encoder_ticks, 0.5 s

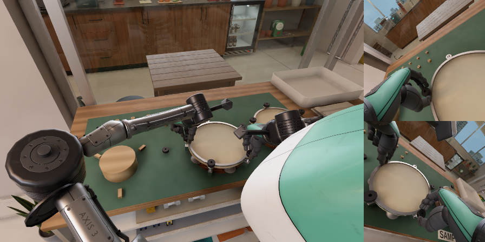R joints 124 46 -88 135 69 -98 96, 476 -89 90, 0 -1 -100, 98 -17 0, 20, tips 16 29 124, 24 63 125, 6 66 126, -10 42 56, -22 42 51. L joints 137 38 -109 111 73 -77 86, 597 94 81, -1 0 -100, -98 -20 1, 23, tips 15 -29 124, 23 -66 125, 6 -67 125, -10 -40 66, -21 -39 59. Torso joints 113. Base. Camera 112 214 569, 75 -16 -64, -21 -98 -1
3458,2569,1046,3583,2834,938,3143,20,16,29,124,24,63,125,6,66,126,-10,42,56,-22,42,51,3609,2480,804,3312,2878,1175,3031,23,15,-29,124,23,-66,125,6,-67,125,-10,-40,66,-21,-39,59,113,0,0,2048

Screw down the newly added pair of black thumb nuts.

3374,2762,1123,3558,3017,1285,2405,31,15,24,124,24,70,125,6,70,126,-10,42,62,-22,40,55,3512,2622,883,3262,3105,1433,2244,1,17,-50,117,22,-54,122,5,-55,121,-10,-40,61,-20,-40,55,114,0,0,2048
